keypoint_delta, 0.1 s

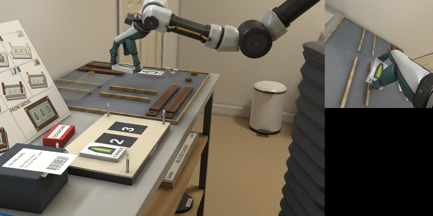R -112 331 1270, 0 100 0, -83 0 56, 88, tips 15 -6 125, 23 97 127, 6 96 125, -10 42 56, -22 41 51. Base. Camera 434, 1 35 94, 100 -3 0

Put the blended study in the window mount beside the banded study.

R501498493487499509512499493t500509502i500500500m500495500r500500500l501499501 B493538536
